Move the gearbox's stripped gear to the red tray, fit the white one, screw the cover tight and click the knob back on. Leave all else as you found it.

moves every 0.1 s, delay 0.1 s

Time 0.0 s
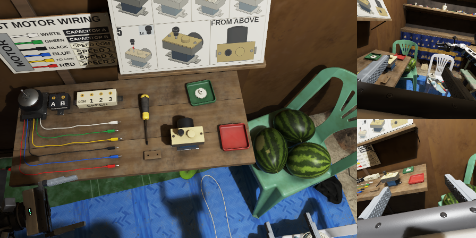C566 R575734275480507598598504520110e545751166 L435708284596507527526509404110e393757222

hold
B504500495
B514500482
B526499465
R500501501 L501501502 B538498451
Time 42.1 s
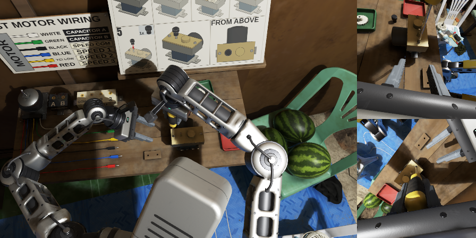C566 R495720346499600499409499541029e550681302 L477750347573568494492500400046e382729307

R499502500500440500500
R500502500500444500500
R500502500500465500500
R500502500500487500500
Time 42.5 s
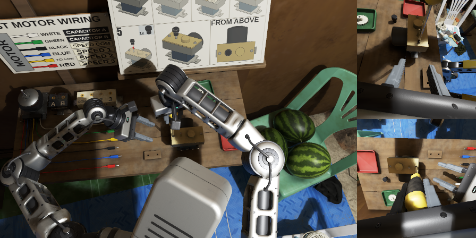C566 R495720346500600499408499461029e549683303 L477750347573568494492500400046e382729307

hold
hold
R500498500
R500495500499503500500
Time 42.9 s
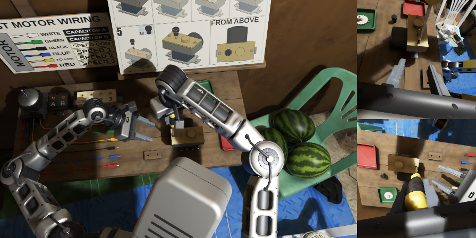C566 R495720346500600499410499457029e549683303 L477750347573568494492500400046e382729307

R500494501500524500500
R500497501500547500500e501492497
R501500500500557500500
R501500500500559500500
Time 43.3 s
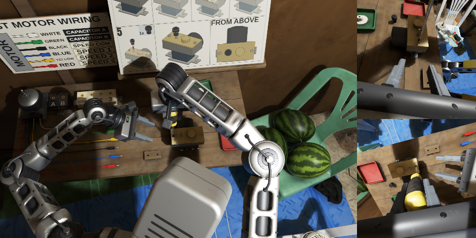C566 R495718346499600498400499502029e549681303 L477750347573568494492500400046e382729307

R500499500500560500500
R501499500500560500500
R501500500500559500500
R501500500500559500500
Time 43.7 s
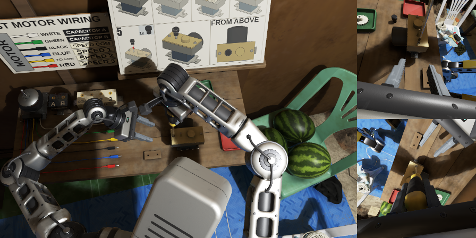C566 R495718346498600499440499580029e550679302 L477750347573568494492500400046e382729307

R500500499500559500500
R500500499500559500500
R500499500500559500500e500489495
R500499500500560500500
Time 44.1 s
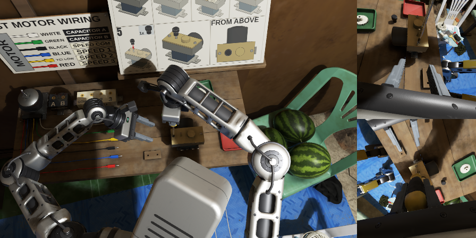C566 R495718346499600501524500597029e550676300 L477750347573568494492500400046e382729307

R500500499500560500500
R500500499500559500500
R500499499500559500500
R499500499500560500500
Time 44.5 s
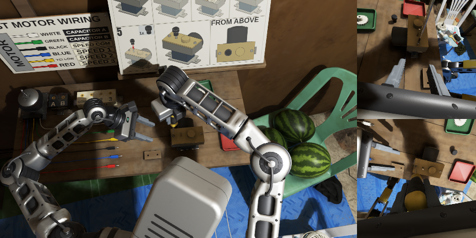C566 R495718346500600502591500542029e550672299 L477750347573568494492500400046e382729307

R499500500500560500500
R499500500500559500500e493489494
R500500500500559500500
R500499500500559500500
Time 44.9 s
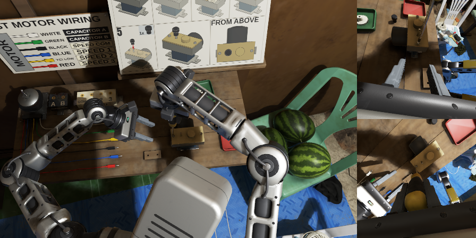C566 R495718346501600501589500455029e548668297 L477750347573568494492500400046e382729307

R499499500500559500500
R499500500500555500500
R500504500500535500500
R500507500500508500500
